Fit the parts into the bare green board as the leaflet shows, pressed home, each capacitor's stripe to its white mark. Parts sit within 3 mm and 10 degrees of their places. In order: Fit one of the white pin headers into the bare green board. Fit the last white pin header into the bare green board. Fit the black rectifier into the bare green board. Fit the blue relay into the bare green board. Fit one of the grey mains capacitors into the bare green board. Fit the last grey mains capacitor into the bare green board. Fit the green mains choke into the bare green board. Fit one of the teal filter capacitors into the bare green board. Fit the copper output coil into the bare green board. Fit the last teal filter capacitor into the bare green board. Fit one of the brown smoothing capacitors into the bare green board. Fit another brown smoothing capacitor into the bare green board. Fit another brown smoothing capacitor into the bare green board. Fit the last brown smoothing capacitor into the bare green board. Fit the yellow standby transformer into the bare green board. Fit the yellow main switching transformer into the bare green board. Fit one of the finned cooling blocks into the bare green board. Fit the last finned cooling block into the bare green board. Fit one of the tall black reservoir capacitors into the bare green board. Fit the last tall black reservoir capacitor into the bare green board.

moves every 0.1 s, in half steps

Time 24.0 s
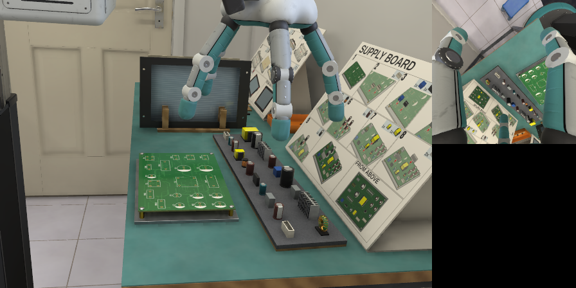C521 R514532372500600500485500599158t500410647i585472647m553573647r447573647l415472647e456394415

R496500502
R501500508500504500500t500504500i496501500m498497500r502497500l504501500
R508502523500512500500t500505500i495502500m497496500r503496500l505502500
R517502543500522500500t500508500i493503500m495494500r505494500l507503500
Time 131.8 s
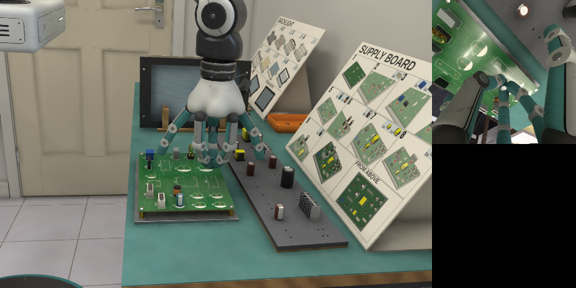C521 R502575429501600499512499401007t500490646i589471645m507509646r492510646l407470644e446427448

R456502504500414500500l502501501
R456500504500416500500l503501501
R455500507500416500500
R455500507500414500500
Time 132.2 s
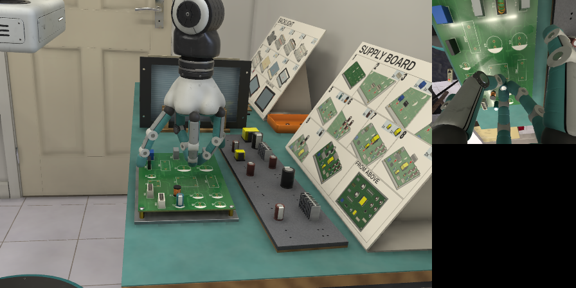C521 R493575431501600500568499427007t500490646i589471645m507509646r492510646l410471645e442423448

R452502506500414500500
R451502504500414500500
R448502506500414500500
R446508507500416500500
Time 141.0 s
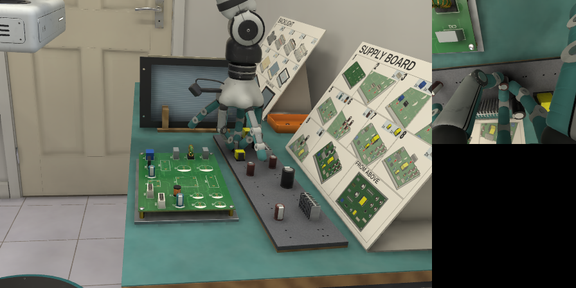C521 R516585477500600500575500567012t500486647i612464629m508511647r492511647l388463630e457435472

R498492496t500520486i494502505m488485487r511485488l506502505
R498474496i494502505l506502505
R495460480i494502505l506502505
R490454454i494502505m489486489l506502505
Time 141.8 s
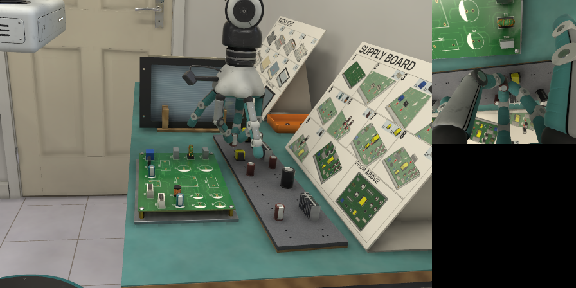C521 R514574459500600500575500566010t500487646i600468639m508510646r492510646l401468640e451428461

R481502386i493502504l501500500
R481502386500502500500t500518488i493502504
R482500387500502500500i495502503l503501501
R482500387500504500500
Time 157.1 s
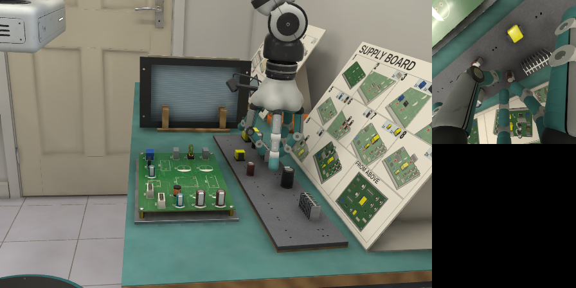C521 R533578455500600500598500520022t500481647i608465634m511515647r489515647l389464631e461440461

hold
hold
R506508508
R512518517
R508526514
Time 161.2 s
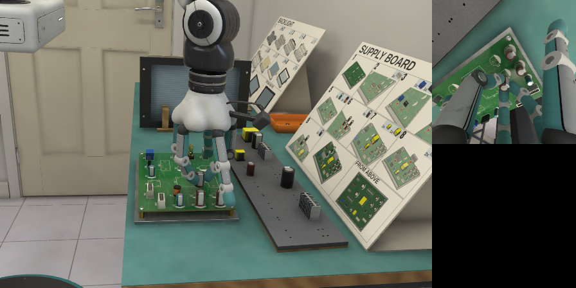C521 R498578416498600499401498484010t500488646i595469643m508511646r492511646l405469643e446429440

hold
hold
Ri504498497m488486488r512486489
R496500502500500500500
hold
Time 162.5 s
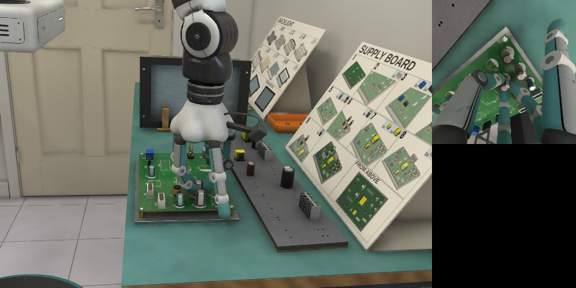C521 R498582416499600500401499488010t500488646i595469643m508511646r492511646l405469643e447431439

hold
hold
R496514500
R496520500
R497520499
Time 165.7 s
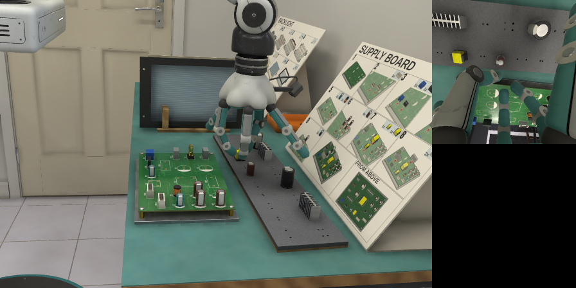C521 R519575445499600499443499418022t500481646i613463629m511515647r489516647l392465633e453431456

R521522532502478499500l495498496
R509520516501492497500
hold
R499502498
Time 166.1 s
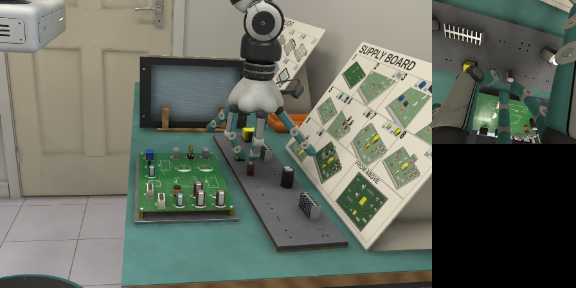C521 R522578450500600500452500412022t500481646i613463629m511515647r489516647l387463629e456434458

R497500497500500500500
hold
hold
R501510488
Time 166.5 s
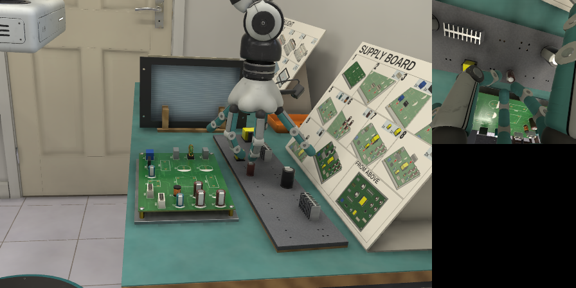C521 R522578450500600500453500412022t500481646i613463629m511515647r489516647l388464630e456435458

R504518479
R501526482
R499526492
R497520497
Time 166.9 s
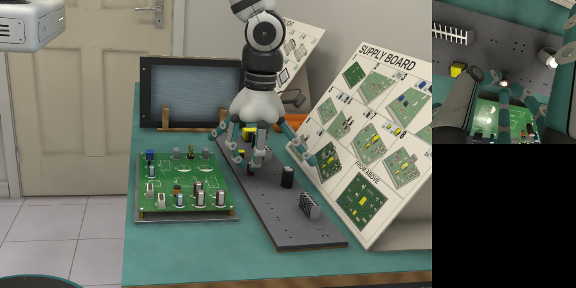C521 R523583447500600500452500412022t500481646i613463629m511515647r489516647l388464630e459438456

R497514499t500501500m499498500r501498500
Rt500504500m497496500r503496500
Rr503495500
Rt500504501m497496500r503495500
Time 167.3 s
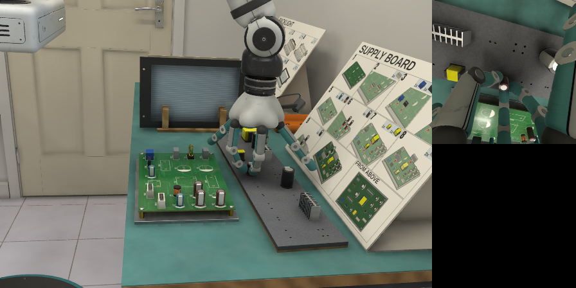C521 R523585446500600500452500412016t500484646i613463629m509513647r491513647l388464630e459439456

Rt500504500m497495499r503495499
Rt500499500m496495500r501499499
Rt500505497m497496497r503496497
Rt500513492i497501502m493491493r508490493l502501502
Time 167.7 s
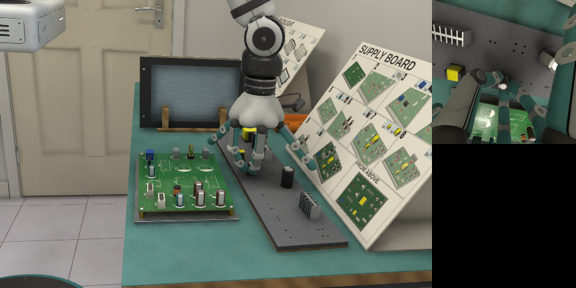C521 R523584446500600500452500412012t500484647i613463629m508510648r492511647l388464630e459439456

Rt500520488i494502505m490487489r511486490l505502504
Rt500516491i494502505m492490492r508489492l508503507
R497498499i494502505m492490492r508489492l508502506
R497484499t500515491i494502505m492489492r508488492l505501504
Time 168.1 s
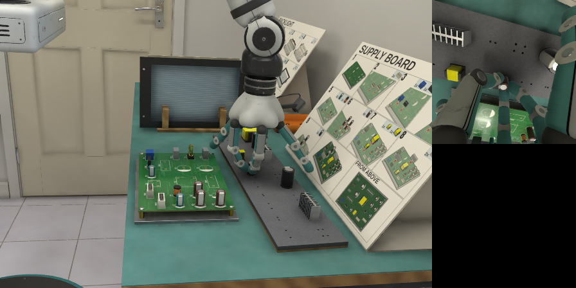C521 R523584446500600500452500412010t500486646i606465635m508510646r493510646l397467638e459439456

R496470495500496500500i494502505l503501502
R490462487500476500500t500516490i494502504m491489491r508487491
R483466477500454500500i494502504m491488491
R481474471500434500500t500518489m490487490r509486490
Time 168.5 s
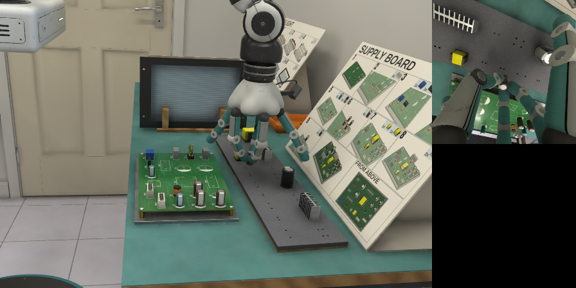C521 R522578445500600499463500407010t500486646i600467640m508510646r493510646l402468641e455434455

R482484471500422500500t500520487i495502503m490486489r510485489l498499498
R481492473500418500500m489485489r510484489
R481496473500416500500i496501502
R482496475500414500500i497501501
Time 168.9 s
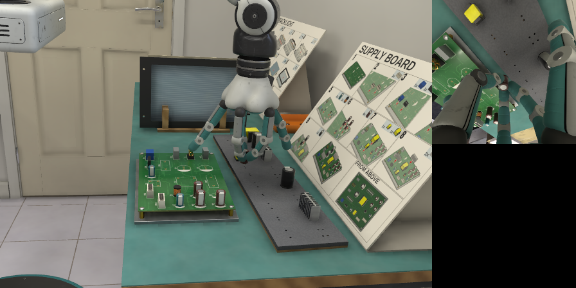C521 R518575438500600500527499404009t500487646i594469643m507510646r493510646l405469643e452431453

R482498475500416500500
R485500476500416500500i497501501
R485500476500414500500
R485500476500414500500
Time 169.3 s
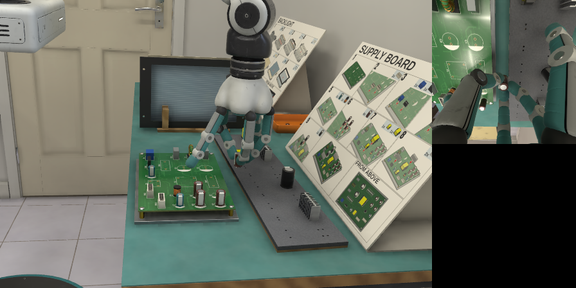C521 R515574433501600500578500438009t500486646i591470644m507510646r493510646l405469643e451430450

R483500477500416500500
R484500479499416498500
R483500477499416498500
R483500477500416500500
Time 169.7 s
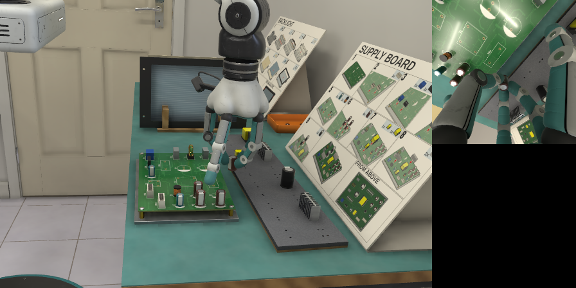C521 R513574429501600500599499488009t500486646i590471644m507510646r493510646l405469643e449430447

R484500474500414500500
R484502474500414500500
R481504473500416500500
R481508471500416500500
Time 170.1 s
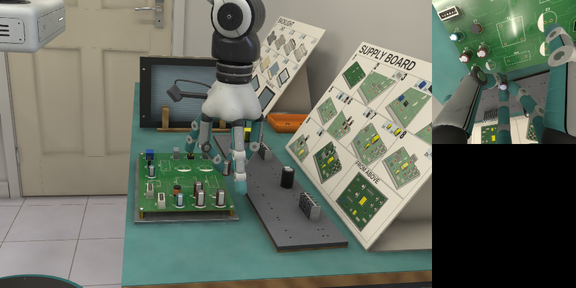C521 R509575423501600501583499555009t500486646i590471644m507510646r493510646l405469643e448430444

R481514471500420500500
R483520477500442500500
R488524483500470500500
R492518493500488500500
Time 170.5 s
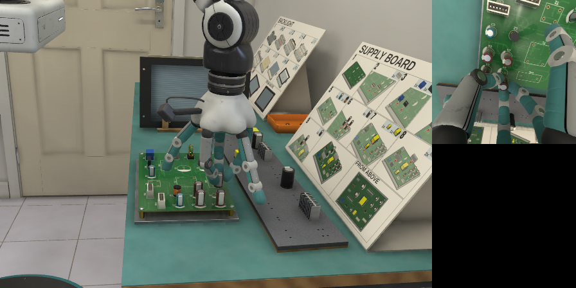C521 R506578418500600501553499585009t500486646i590471644m507510646r493510646l405469643e449432441

hold
hold
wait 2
R498500501
R499500503
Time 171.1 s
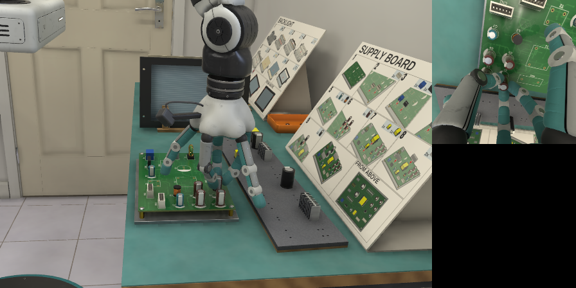C521 R506579418500600501552499585009t500486646i590471644m507510646r493510646l405469643e449432440

hold
hold
hold
R498502501496500500500
R496504502493500499500
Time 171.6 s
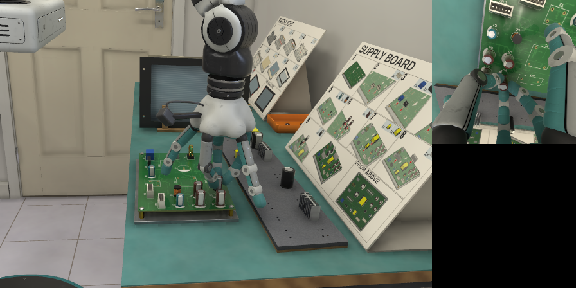C521 R506579418500600500552500585009t500486646i590471644m507510646r493510646l405469643e449432441

R496508502
R496510502498500501500
R498512501
R498512501
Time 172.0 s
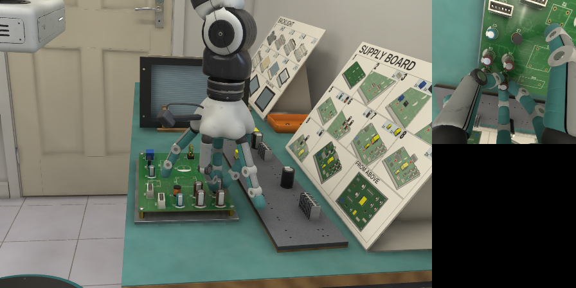C521 R506581418500600498552502585009t500486646i590471644m507510646r492510646l405469643e450433441

hold
hold
hold
R496514500
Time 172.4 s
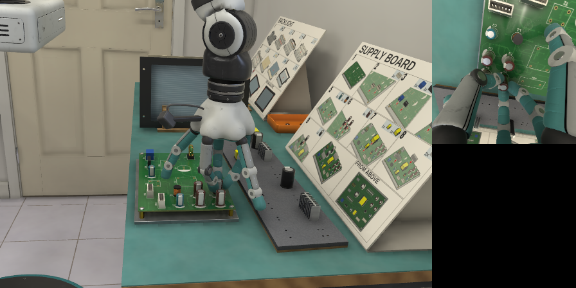C521 R506581418500600498552502585009t500487646i590471644m507510646r492510646l405469643e450433441

R496520500
R496522500
R496518500
R496514500i499500501r512485488
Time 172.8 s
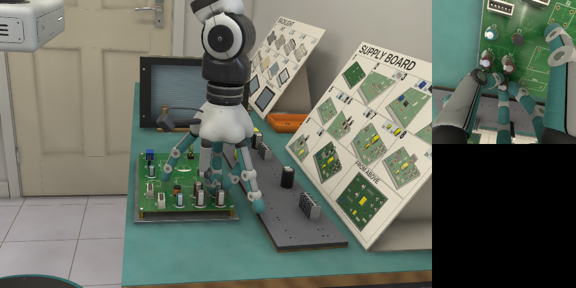C521 R506582418500600498552502585009t500487646i590471644m507510646r493510646l405469643e451434441

R497508499
R497502499
R496498500
R496498502
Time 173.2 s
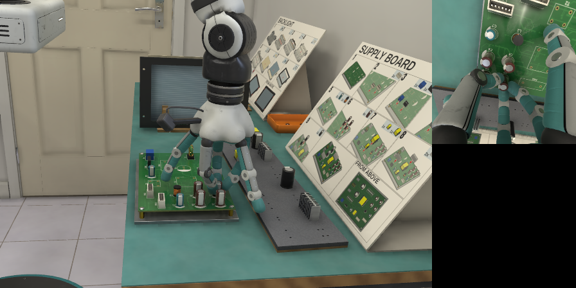C521 R506582418500600498552502585009t500487646i590471645m507510646r493510646l405469643e451434441

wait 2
Rt500511494m494492495r506492495l497499498
Rt500500499m500499500r501500500l499500500
Rt500499500m500501500r500501500
R497500499m500501499
R497500499t500500499m501501499r500501499
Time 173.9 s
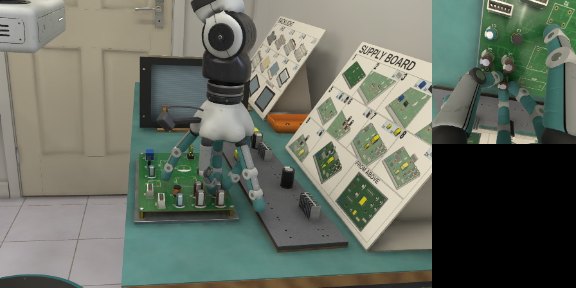C521 R506582418500600498552502585013t500484647i590471645m508511647r491511647l405469643e451434441

Rt500500499i502500499r499501499
Rt500497500i504499498m503503500r498503500l497499498
Rt500497500r498503500
Rt500498500i505498497m502502500l496498497
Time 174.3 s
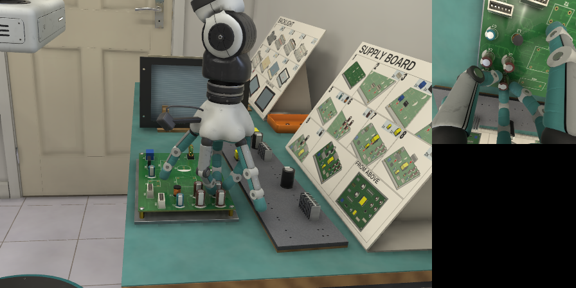C521 R506582418500600498552502585019t500481646i593470644m510514646r490514647l402468642e450434441

Rt500501500i512496492l491497493
R498492501t500501500i513496492l491497493
R499478503i513496491l490497492
R501468517499506498500t500496500i510497492m502504500r498503500l492498493
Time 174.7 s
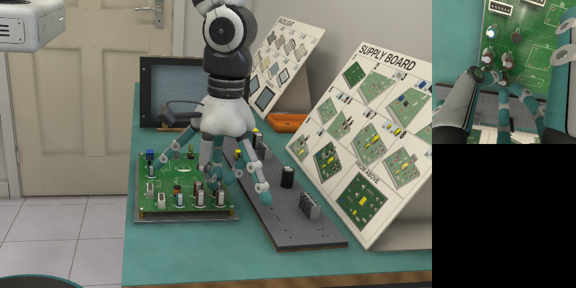C521 R506580418500600498552502585020t500482646i606466635m511514646r489515647l394465635e449432442

R506466539500516500500t500495500m503504500r497504500l494498495
R512476565502528499500l496499496
R520488583502542499500
R522498593502552499500
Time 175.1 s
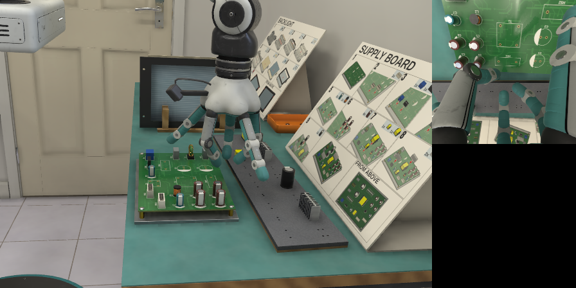C521 R509574430500600498568501573029t500477646i608465633m513518646r487518647l389464631e448428449

R522500598502556499500
R519500597502556499500l498499498
R520500594502556499500l498499498
R519506586504548498500
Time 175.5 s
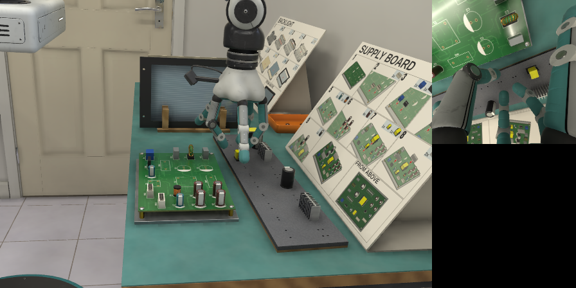C521 R515574454500600499594501535030t500477646i608465633m513518646r486519647l392465633e451428459

R516514574504538498500
R510520552502526499500l496499496
R505526531
R501522513502504499500
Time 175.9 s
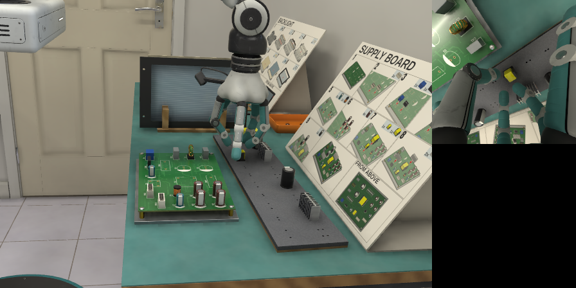C521 R517579464500600500598500521030t500477646i609465633m513518646r486519647l392465633e454431465

R499512503
hold
hold
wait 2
R498500496
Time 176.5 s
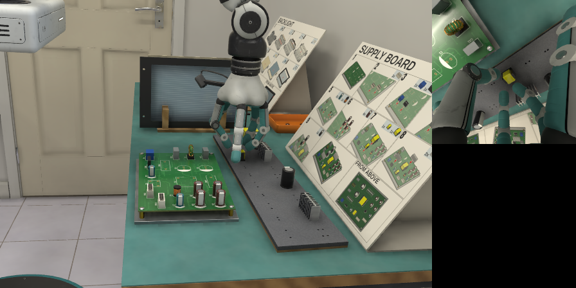C521 R517579464500600500598500520030t500477646i609465633m513518646r486519647l392465633e455432465

hold
hold
hold
R503510507
R511518515500502500500
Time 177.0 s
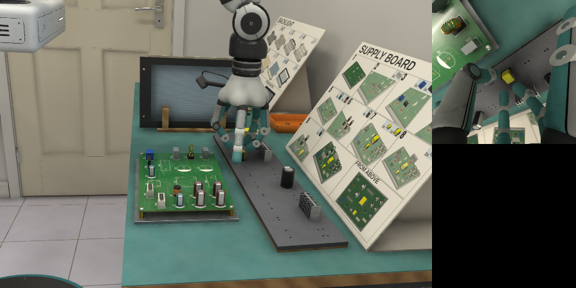C521 R518581465500600500598500520030t500477646i609465633m513518646r486519647l392465633e456433466

R508526514
R502526504
R497520499
R497514497
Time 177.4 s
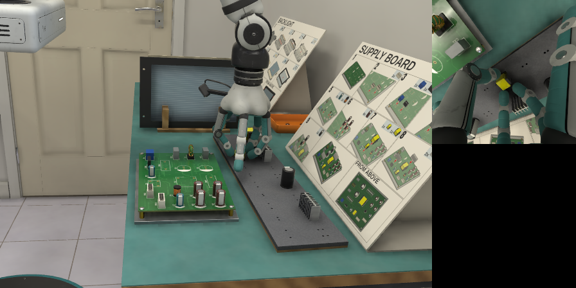C521 R519585466500600500598500519030t500477646i609465633m513518646r486519647l392465633e459437466

R497506499
hold
Rt500501500i504498496m499499500r501499500
Rt500504500m497497500r503496500
hold
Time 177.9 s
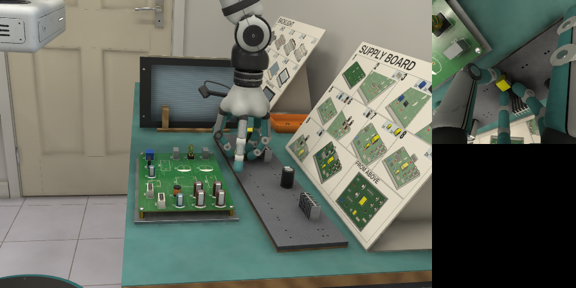C521 R519586466500600500598500519027t500479646i610464632m513517646r487518647l392465633e459437466

Rt500504500i503499497m497497500r503496500
Rt500504500m498496500r503496500
Rt500504500m498496500r503496500
Rt500503498m499498498r502497498
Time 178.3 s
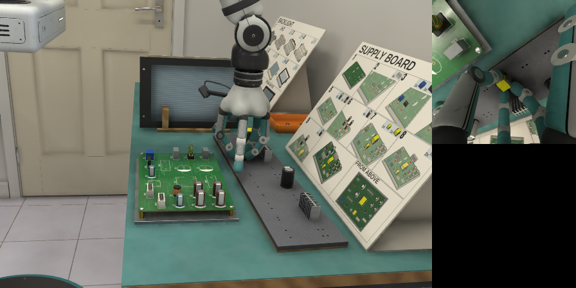C521 R519585466500600500598500519020t500482647i610464632m511515647r490514648l392465633e459437466

Rt500511494i501500500m494492495r506491494l498499498
Rt500518488i497501502m490487490r510486489l501500501
Rt500520487i494502505m489486490r511485489l504501503
R497498499t500520487i494502505m490486490r510484489l505502504
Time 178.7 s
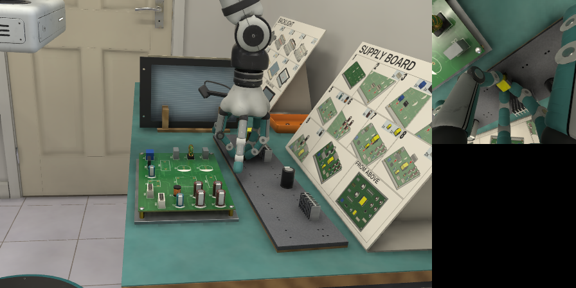C521 R519586466500600500598500519017t500483646i607465634m509514646r491514646l394465635e459437466

R497486497i494502505l505502504
R493472494t500519488i494502505l506502504
R481464482i494502504
R463464466
